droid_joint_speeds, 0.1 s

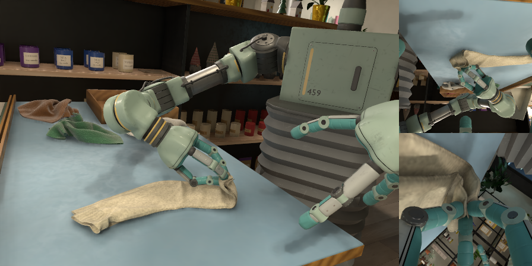R joints 52 42 -51 85 -95 112 62, 437 -144 50, -41 76 -50, -23 44 87, 3, tips 0 -10 144, 9 5 145, -8 4 143. L joints 92 25 -88 63 -84 105 7, 556 67 152, -30 -57 -77, 94 -6 -32, 142, tips 0 82 147, 71 -41 147, -71 -41 147. Torso joints 280. Base. Camera 996 91 320, -85 -45 -28, -50 86 10

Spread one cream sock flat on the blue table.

[0.09, 0.03, -0.08, 0.05, -0.13, -0.01, 0.07, 1.00, 0.000, 0.000, 0.000, 0.000, 0.000, 0.000, 0.000, 0.000, 0.000, 0.00, 0.00, 0.00, 0.00, 0.00, 0.00, 0.00, 0.00, 0.000, 0.000, 0.000, 0.000, 0.000, 0.000, 0.000, 0.000, 0.000, 0.000, 0.000, 0.000, 0.00]
